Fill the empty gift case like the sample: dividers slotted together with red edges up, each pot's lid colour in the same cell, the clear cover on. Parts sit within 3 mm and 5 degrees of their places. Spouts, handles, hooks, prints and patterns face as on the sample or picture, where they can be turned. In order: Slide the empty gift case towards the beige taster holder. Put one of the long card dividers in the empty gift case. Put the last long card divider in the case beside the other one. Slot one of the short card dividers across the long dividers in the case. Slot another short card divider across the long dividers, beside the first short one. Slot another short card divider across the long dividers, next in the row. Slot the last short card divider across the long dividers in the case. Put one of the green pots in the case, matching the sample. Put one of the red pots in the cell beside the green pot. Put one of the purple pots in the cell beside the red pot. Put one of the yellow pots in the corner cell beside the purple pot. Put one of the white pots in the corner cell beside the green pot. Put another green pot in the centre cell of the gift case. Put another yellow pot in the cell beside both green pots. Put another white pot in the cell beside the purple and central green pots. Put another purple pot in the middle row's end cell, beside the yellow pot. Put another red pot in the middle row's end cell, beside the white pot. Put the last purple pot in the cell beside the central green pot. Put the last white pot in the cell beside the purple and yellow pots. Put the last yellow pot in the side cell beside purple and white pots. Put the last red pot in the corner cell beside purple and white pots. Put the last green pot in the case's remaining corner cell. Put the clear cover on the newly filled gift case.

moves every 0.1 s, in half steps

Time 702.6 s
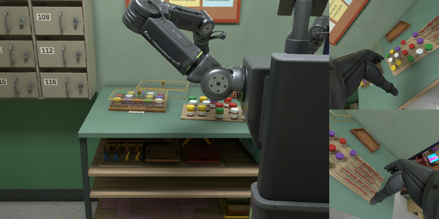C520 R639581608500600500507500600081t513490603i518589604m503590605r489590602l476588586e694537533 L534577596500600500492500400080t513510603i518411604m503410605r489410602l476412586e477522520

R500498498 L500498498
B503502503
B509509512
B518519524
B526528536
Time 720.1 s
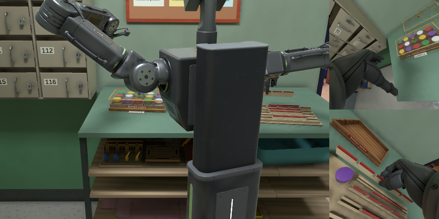C520 R618623660499600502513499599000t512534604i520546605m505546604r491536547l482535543e650561567 L436577603500600500535500406080t513510603i518411604m503410605r489410602l476412586e416521511

R431498648
R431498648507502497500
R433498648
R433498646506502499500
R433498646506502499500e398542624
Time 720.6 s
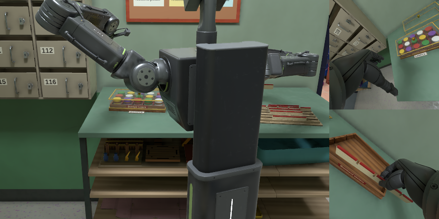C520 R603623692499600504514496599000t512534604i520546605m505546604r491536547l482535543e637575597 L436577603500600500535500406080t513510603i518411604m503410605r489410602l476412586e416521511

R434502639
R440506627507502497500
R451522603
R463536579
R479538547
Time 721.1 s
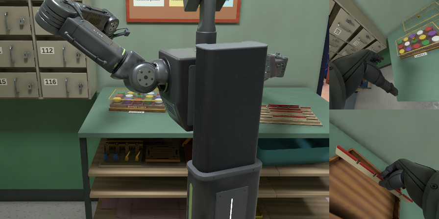C520 R591627716500600505515495599000t512534604i520546605m505546604r491536547l482535543e613581617 L436577603500600500535500406080t513510603i518411604m503410605r489410602l476412586e417522511

R492528521
R501514504
hold
hold
hold
hold
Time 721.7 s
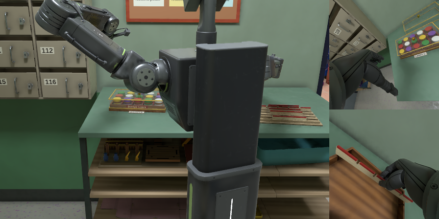C520 R591630718500600506515494599000t512534604i520546605m505546604r491536547l482535543e609583619 L436577603500600500535500406080t513510603i518411604m503410605r489410602l476412586e416522511

R500500498502504498500
R501502496503508496500
R501506494503516494500
R501508494501518494500
R499508494501516494500
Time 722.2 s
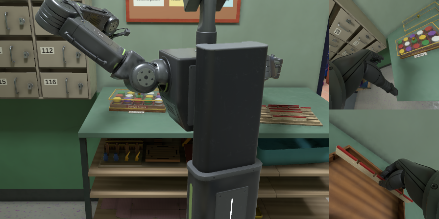C520 R591632717504600508523492597000t512534604i520546605m505546604r491536547l482535543e609583619 L436577603500600500535500406080t513510603i518411604m503410605r489410602l476412586e416522511

R499508496501508496500
R501506496500498498500
R500502498500492500500
R500500498500488500500
R500500498500488500500
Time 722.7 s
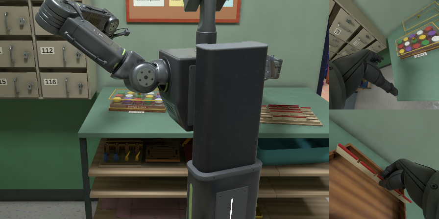C520 R591633717505600508520491598000t512534604i520546605m505546604r491536547l482535543e609584619 L436577603500600500535500406080t513510603i518411604m503410605r489410602l476412586e416522511

R500500498500486500500
R500500498500488500500
R501504496500496502500
R500508498501506504500
R500510498501508504500
